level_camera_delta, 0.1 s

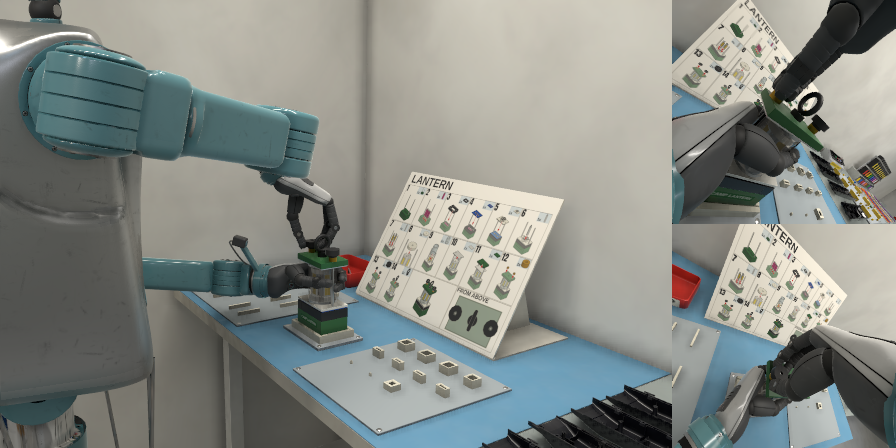R -44 288 1186, 1 100 0, 100 -1 5, 17, tips 14 31 124, 25 62 125, 6 63 125. L -5 354 1124, 60 1 -80, -80 2 -60, 8, tips 21 -37 122, 24 -66 124, 7 -54 122. Base. Camera 455, 0 21 98, 100 -1 0

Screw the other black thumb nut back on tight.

R501500500500500501504t500498500i500502500m500501500 L498511500498500501492t498476490i498511498m498510495 B500500500
